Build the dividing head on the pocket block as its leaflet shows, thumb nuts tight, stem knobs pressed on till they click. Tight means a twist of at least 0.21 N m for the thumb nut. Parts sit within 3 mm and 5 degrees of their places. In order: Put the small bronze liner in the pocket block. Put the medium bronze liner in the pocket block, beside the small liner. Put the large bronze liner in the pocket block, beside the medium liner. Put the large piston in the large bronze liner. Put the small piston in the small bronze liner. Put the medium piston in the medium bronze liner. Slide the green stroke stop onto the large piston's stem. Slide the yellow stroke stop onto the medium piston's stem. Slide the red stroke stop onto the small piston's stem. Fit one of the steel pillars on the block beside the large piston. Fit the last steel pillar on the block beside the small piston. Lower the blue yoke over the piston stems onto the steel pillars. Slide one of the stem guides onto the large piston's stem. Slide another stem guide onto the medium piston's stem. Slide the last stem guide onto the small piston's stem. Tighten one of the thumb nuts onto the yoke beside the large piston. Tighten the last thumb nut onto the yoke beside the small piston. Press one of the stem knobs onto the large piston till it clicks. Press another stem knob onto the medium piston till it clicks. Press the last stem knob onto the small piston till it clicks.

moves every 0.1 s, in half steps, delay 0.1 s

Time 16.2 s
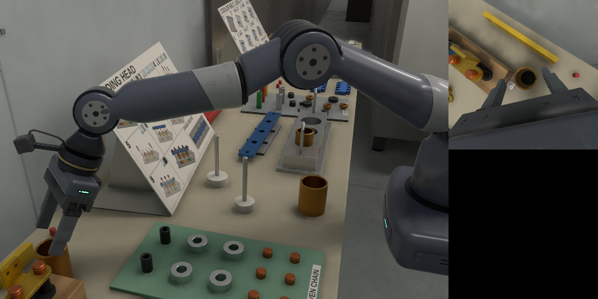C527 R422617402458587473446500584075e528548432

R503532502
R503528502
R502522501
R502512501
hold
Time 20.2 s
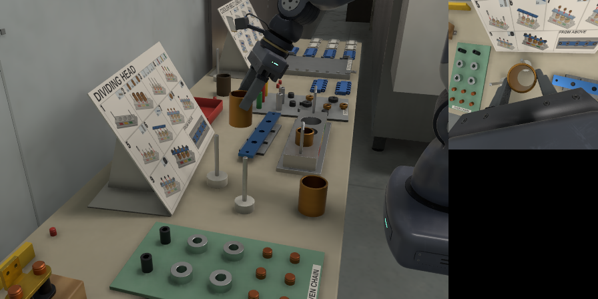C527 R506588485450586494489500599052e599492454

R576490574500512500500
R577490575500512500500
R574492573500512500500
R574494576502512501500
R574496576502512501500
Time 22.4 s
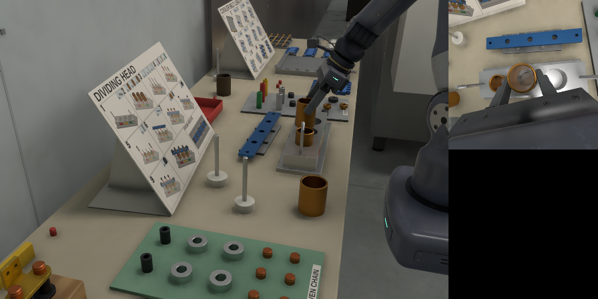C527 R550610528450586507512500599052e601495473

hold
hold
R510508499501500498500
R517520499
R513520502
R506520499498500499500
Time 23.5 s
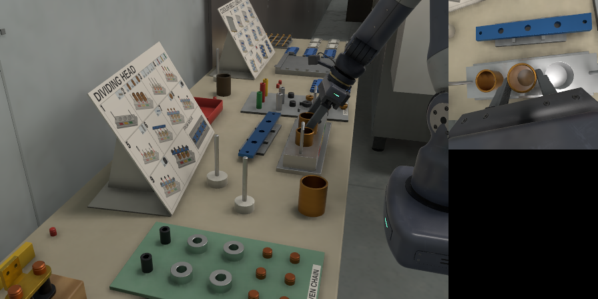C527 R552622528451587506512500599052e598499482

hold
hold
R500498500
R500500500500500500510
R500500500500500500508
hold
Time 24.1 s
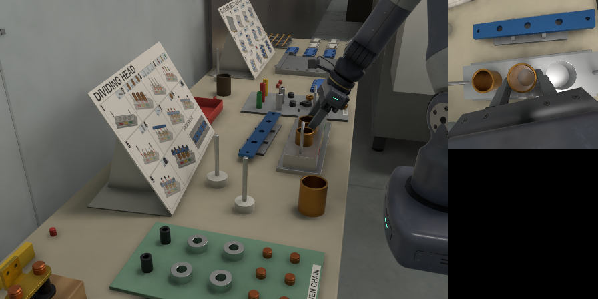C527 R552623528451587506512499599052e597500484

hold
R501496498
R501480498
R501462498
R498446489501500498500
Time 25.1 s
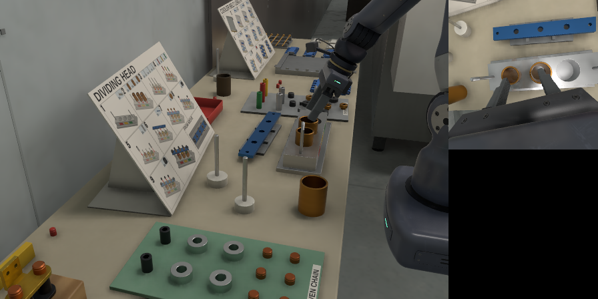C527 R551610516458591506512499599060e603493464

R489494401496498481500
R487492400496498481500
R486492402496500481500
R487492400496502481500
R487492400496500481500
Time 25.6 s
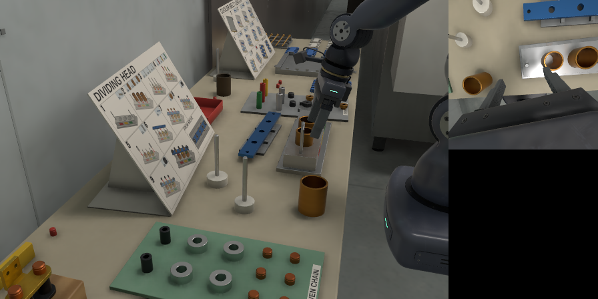C527 R547608489476597504512499599080e609491450

R486492402494500479500
R486494402494500479500
R487500405496500481500
R488520420496500485500
R492540444496500488500
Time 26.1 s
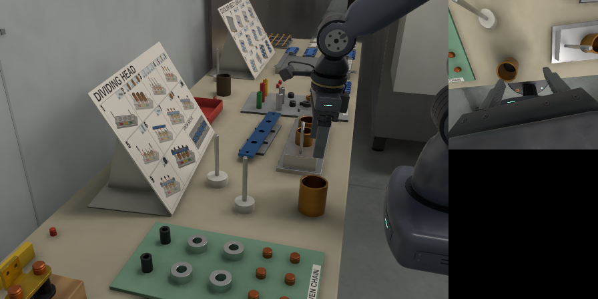C527 R543606461494600502512498599080e609491449

R496546471496500492500
R498540489
R501522498
hold
R500500500
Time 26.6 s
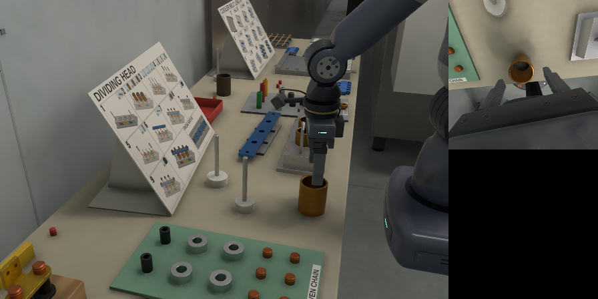C527 R542616453500600500512500599080e596493449

hold
R500502500
R499512497
R499522494
R498530496
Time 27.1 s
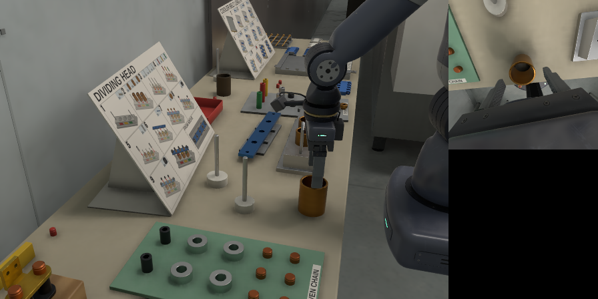C527 R541618453500600500512500599080e595493449

R500532500
R500532500
R500524500
R502512501
hold
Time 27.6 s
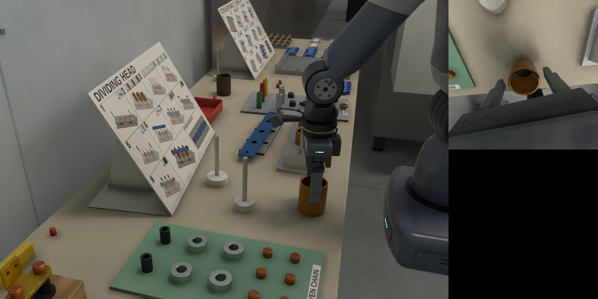C527 R541626452500600500512500599080e586495449

hold
R500500500500500500468
hold
hold
R502498501
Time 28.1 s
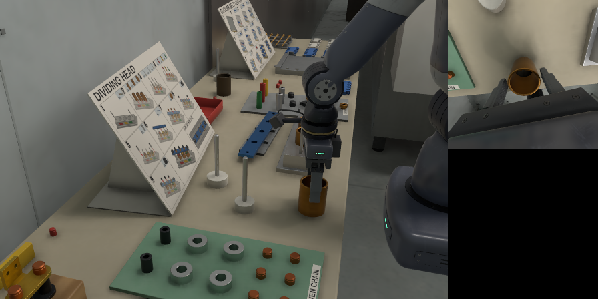C527 R541626452500600500512500599064e585495449

hold
hold
R502496501
R502480501
R500460500500496500500
R500436500500490500500
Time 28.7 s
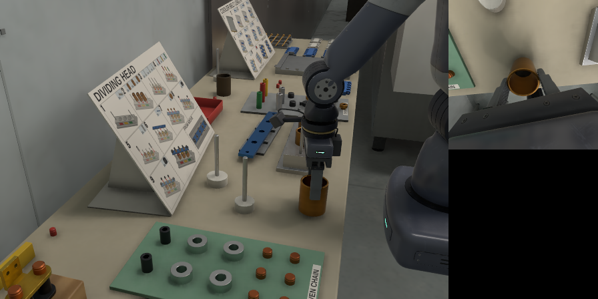C527 R541625452500600500512500599058e587495449

R500412500500484500500
R503398499500482500500
R503398499500480500500
R501400498500480500500
R501406498500482500500
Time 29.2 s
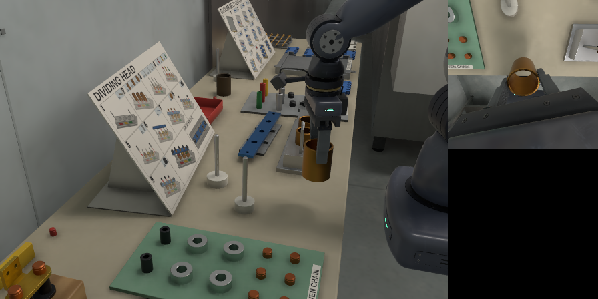C527 R542601452500600500497500600058e609491448

R500430500500486500500
R500454500500490500500
R500476500
hold
hold
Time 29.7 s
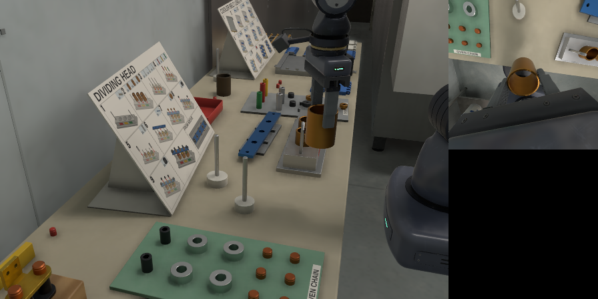C527 R542585451500600501486499599058e619492448

hold
hold
hold
R501498503
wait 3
B500498500
B501491500
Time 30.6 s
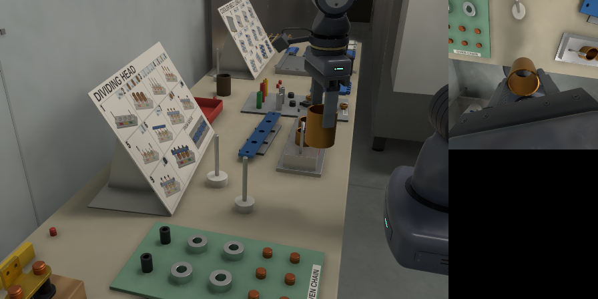C527 R542585452500600501486499599058e619492448

B503481500
B504471500
B506461500
B507454500
B507447500
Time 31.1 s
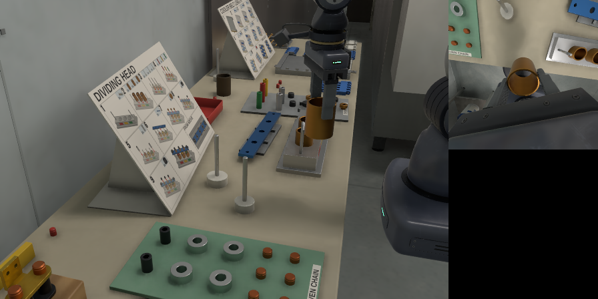C527 R544585464500600501486499599058e621492460

B508442500
B509437500
B509435500
B509435500
B509434500
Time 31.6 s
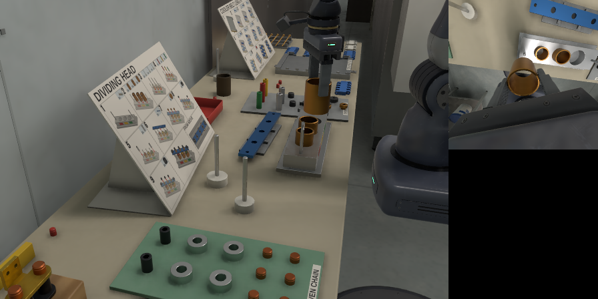C527 R548585497500600501486500599058e626492493

B509437499
B509440499
B508445500
B507452500
B505459500
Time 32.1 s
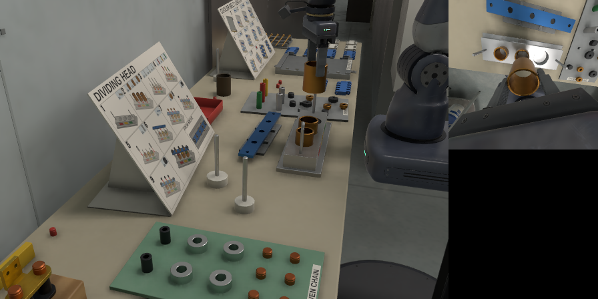C527 R553585531500600500486500599058e631492527

B504469500
B503478500
B502488500
hold
hold
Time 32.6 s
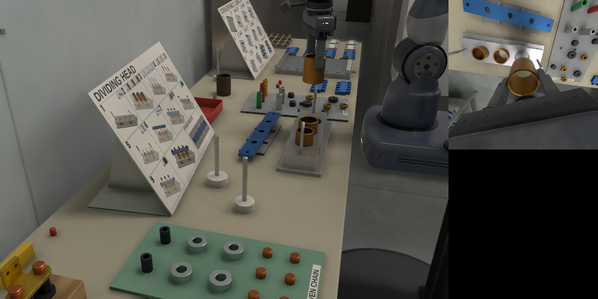C527 R556585547500600500486500599058e633492542

hold
hold
hold
R502512501500496500500
R503530499500490500500
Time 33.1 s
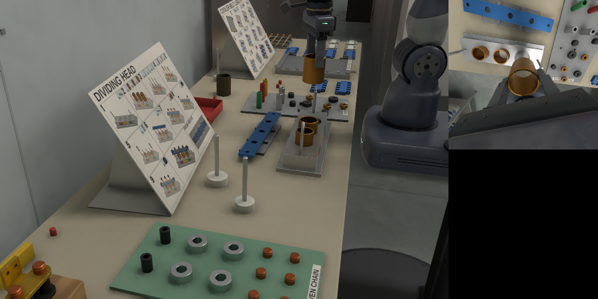C527 R556585546500600501485499599058e633492542

R503552499500482500500
R501568498500476500500
R502576497500476500500
R504572498500476500500
R503554499500484500500
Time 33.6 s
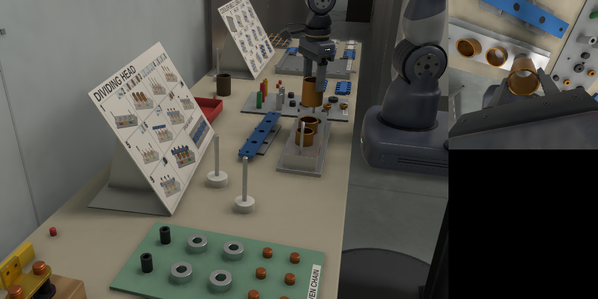C527 R556603545500600501467499594058e623491542

R502536501500492500500
R502514501
hold
R502496501
hold
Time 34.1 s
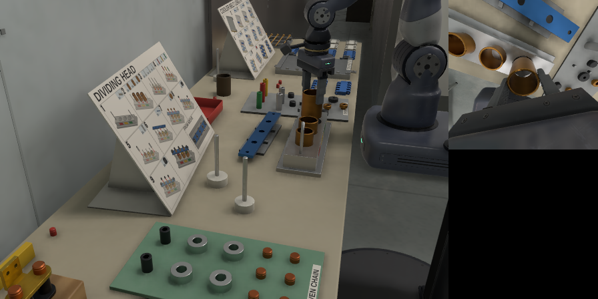C527 R556610545500600501461499592058e616492543

R502500501
R502508501
R503516499
R503518499
R502520501
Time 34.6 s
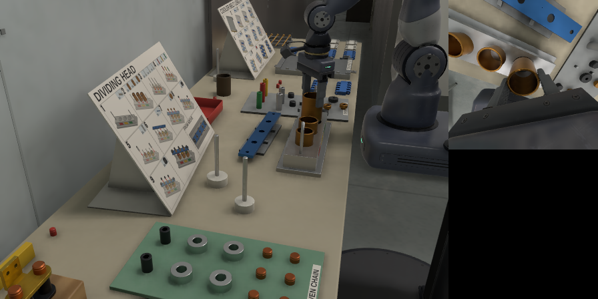C527 R557613545500600501461499592058e614492543

R502528501
R502538501
R500532500
R500520500
R502508501
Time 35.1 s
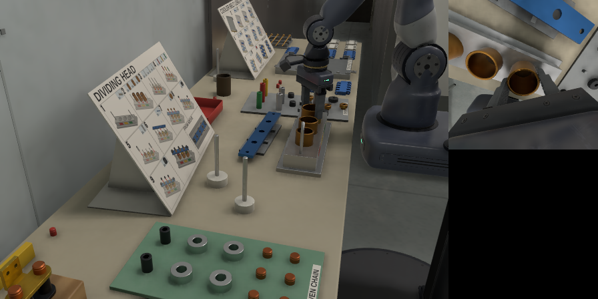C527 R556622545500600501461499592058e605494543

hold
hold
R502500501500500500510
R502500501500500500508
hold
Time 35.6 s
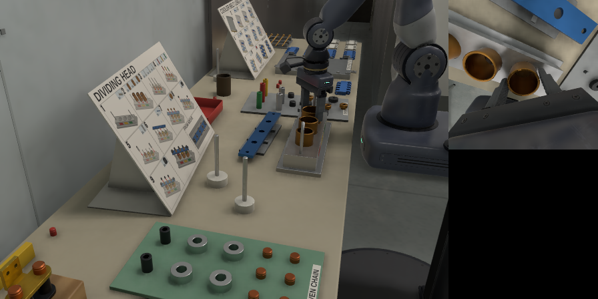C527 R557623545500600501461499592066e603494543

hold
R500496500
R500480500
R498462499
R488448489
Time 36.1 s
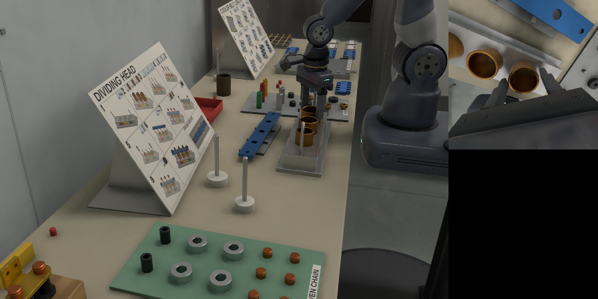C527 R556620545500600501461499592066e606493543

R475444476
R452458456
R434476440498500499466
R426486431
R427488430
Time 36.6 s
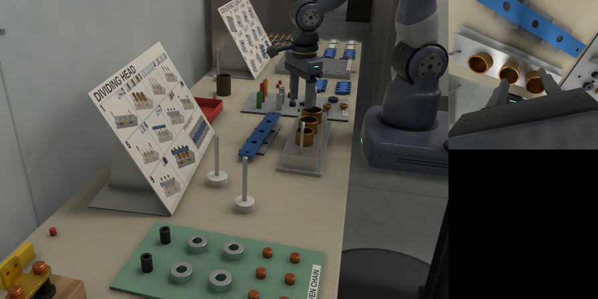C527 R545609534501600501461500592058e608493541

R425488429
R426486431
R426486431
R427486430
R428486431
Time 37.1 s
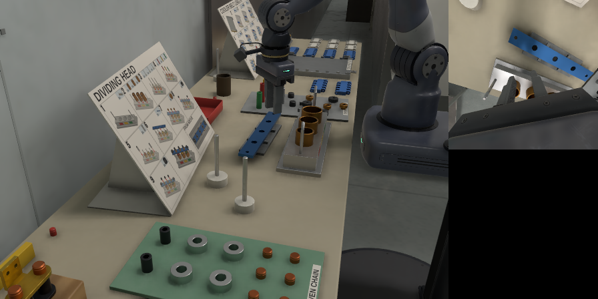C527 R524606513501600501461500592032e592498533

R427486432
R426486431
R427488430
R428488431
R427486432
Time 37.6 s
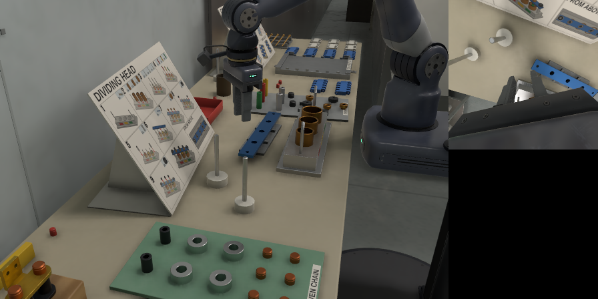C527 R503602494501600501461500592032e577508523

R434486440
R447490450
R468502469
R487514487
R498510496
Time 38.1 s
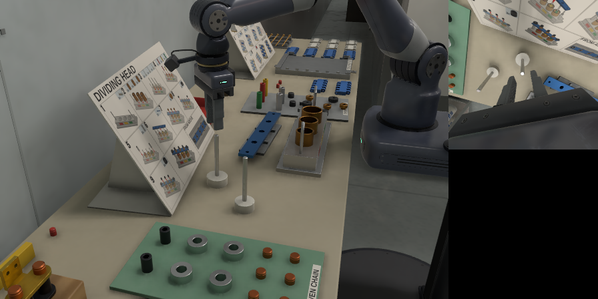C527 R489601480501600500461500592032e564521514

hold
hold
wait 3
R503496502
hold
hold
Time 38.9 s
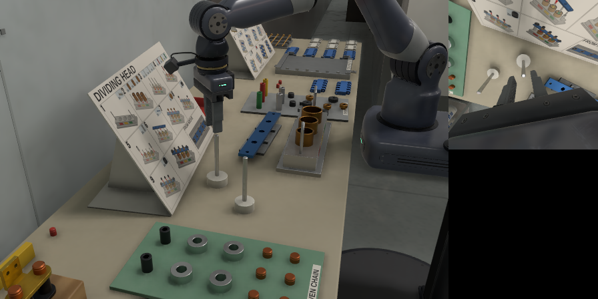C527 R489602480501600500461500592032e564522514

hold
R506512502
R511528502
R508536503
R503540502
R502538501
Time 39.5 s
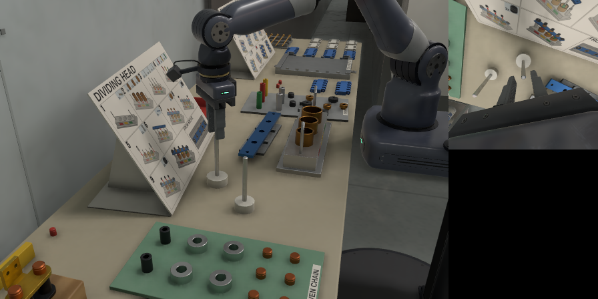C527 R490607480501600500461500592032e563522513

R502530501
R502514501
hold
R503498502
R503498502499500502468
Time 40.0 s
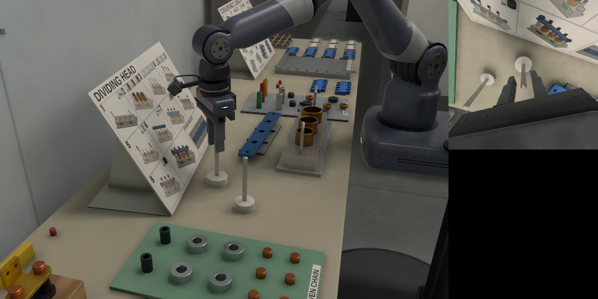C527 R490614480501600500461500592032e562524513

hold
hold
hold
hold
hold
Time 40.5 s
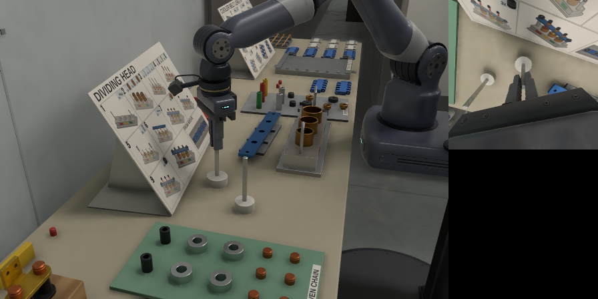C527 R490614480500600500461500592010e562524513

R502494501
R502478501
R503454502
R509424508
R518404517500502500500
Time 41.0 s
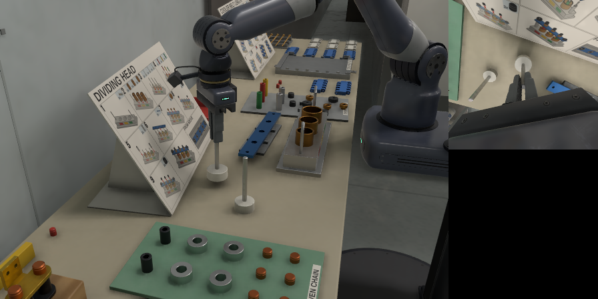C527 R491608480500600500461500592010e563522513

R532400531500504500500
R547414545500506500500
R561434560502510501500
R572456569502510501500
R578476574500510500500
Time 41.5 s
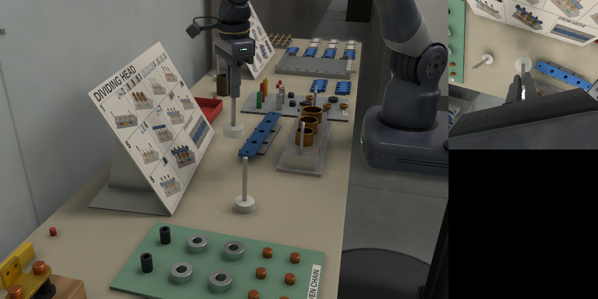C527 R502586492499600500467500594010e577508522

R577490575501512498500
R579496576501514498500
R581498578500512500500
R581498578500512500500
R579498576501512498500
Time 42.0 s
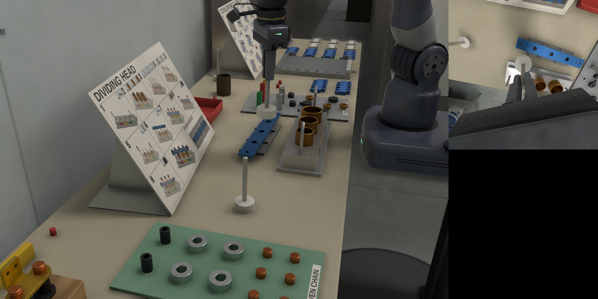C527 R523584513499600500478500597010e598496534

R578498578501512498500
R579498579500512500500
R577498575500512500500
R577498575501512498500
R568502567501510498500
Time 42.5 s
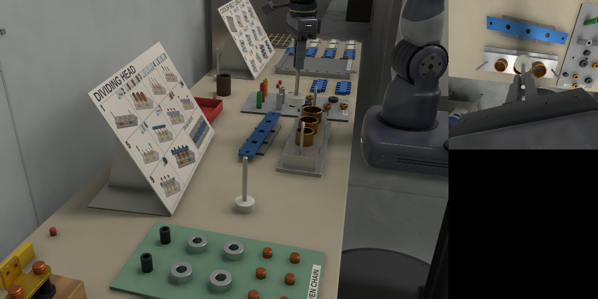C527 R545584534499600500489500599010e621491542

R558510558500508500500
R535522538
R517530518503502499500
R504522505
R501508503500500500500
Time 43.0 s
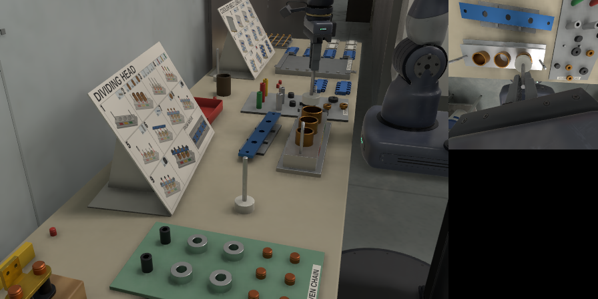C527 R556589545499600501495499600010e632492542

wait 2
R500498500
hold
R498498499
R498500499
hold
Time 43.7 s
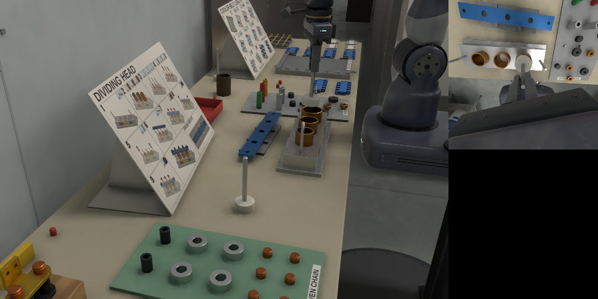C527 R555589545499600500495500600010e631491542

hold
R499498502
hold
R504506501
R511516502
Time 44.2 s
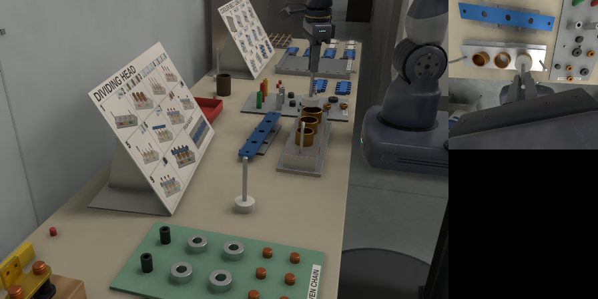C527 R555590545499600500495500600010e631491542

R512522503
R506520502
R503528499
R500542500
R499554502
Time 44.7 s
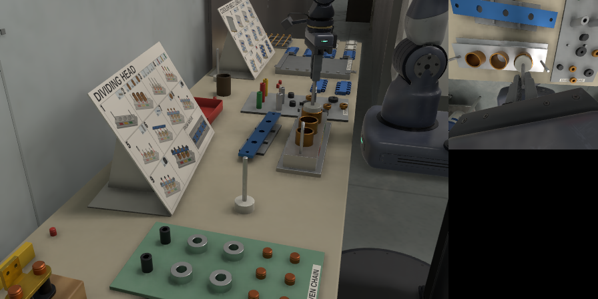C527 R557597545499600500495499600010e629491542

R499562502
R502554501
R502538501
R502520501
hold
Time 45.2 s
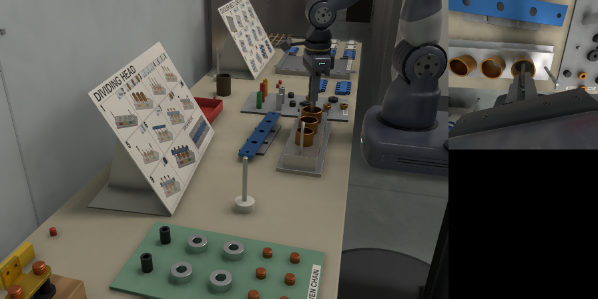C527 R557611545499600500494500600010e617492543

hold
R500500500
hold
R500500500499500502510
hold
R502500501
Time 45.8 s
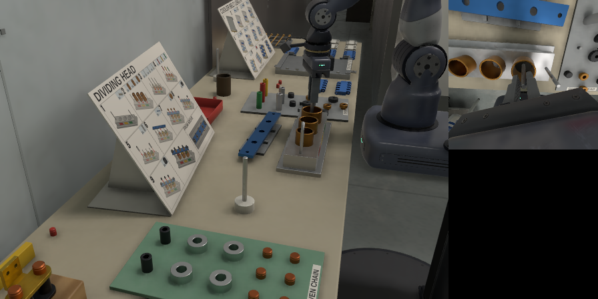C527 R556611545499600500494500600019e616492543

hold
R502488501
R502470501
R497450505502502501500
R490436515502506501500
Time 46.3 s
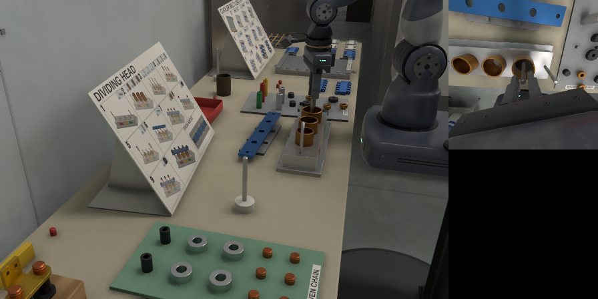C527 R557607545499600500495500600020e619491543

R480446534501512503500
R465472560498518506500
R454492580500524507513
R450500589502530508500
R447502594503532509500
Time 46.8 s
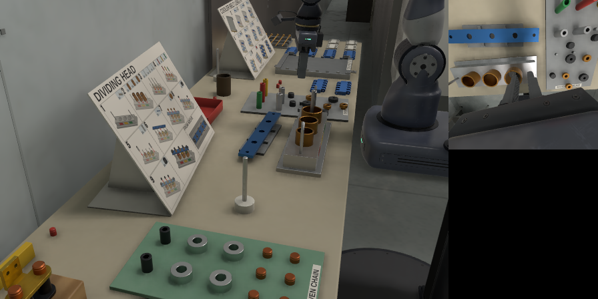C527 R548597560494600501512500599024e622491543

R447502594503530509500
R445502598503530509500
R446502596503530509500
R446502596506530509500
R447502597506532509500
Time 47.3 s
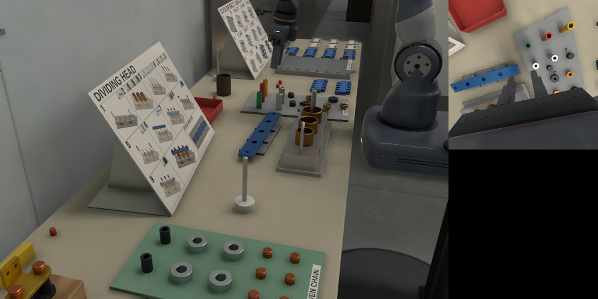C527 R533598586486599505540500592033e607494551

R447502597506532509500
R447502597506530509500
R447502594507530507500
R446502599509532508500
R449502595509530508500
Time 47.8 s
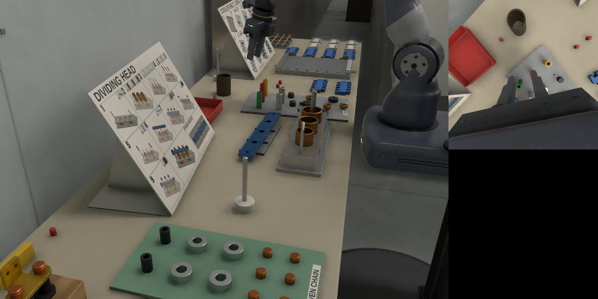C527 R518598613483597515565500576033e593500562

R449502595507530507500
R449502595507530507500
R449502598510530507500
R449500595510530507500
R450500594508530506500
